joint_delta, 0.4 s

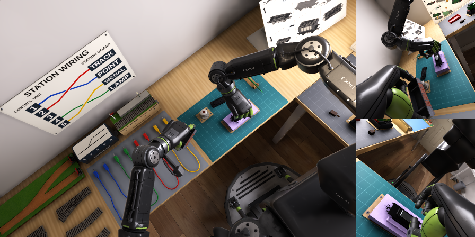R joints 87 5 -113 63 -52 95 43, 412 -39 834, -6 0 -100, -99 -15 5, 9, tips 17 30 107, 18 64 108, 6 43 74, -10 40 66, -22 39 59. L joints 51 71 -53 115 106 -53 -37, 415 208 941, 7 -19 -98, -36 91 -20, 58, tips 15 4 124, 15 -93 127, 7 -45 63, -10 -43 56, -22 -42 51. Torso joints 402. Base. Camera 151 237 1825, 36 -4 -93, -51 -84 -16

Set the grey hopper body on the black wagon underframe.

R515504491519465532424501t500501500i499500500m500500500r500500500l500500500 L524413461528365487592485t500490501i500509502m500500500r500500501l500500500 B500500500
